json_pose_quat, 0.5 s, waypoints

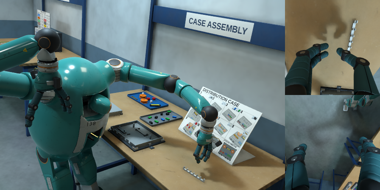R 298 -400 381, 1 0 -100, 0 100 0, 126, tips 0 -75 146, 12 74 147, -12 74 147. L 612 214 61, 0 1 -100, -23 -97 -1, 19, tips 0 19 145, 12 -18 147, -12 -18 147. Base. Camera 977 -941 780, -50 80 -34, 82 56 9
{"right": {"position": [0.298, -0.400, 0.381], "rotation": [0.003, -0.001, 1.000, 0.001], "gripper": 0.126, "thumb": [0.000, -0.075, 0.146], "index": [0.012, 0.074, 0.147], "middle": [-0.012, 0.074, 0.147]}, "left": {"position": [0.612, 0.214, 0.061], "rotation": [0.005, -0.993, 0.116, 0.000], "gripper": 0.019, "thumb": [0.000, 0.019, 0.145], "index": [0.012, -0.018, 0.147], "middle": [-0.012, -0.018, 0.147]}, "base": [0.000, 0.000, 0.000]}

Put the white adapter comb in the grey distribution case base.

{"right": {"rotation": [0.000, 0.000, 1.000, 0.000]}, "left": {"position": [0.601, 0.157, 0.051], "rotation": [0.002, -0.993, 0.117, -0.002], "gripper": 0.020}}
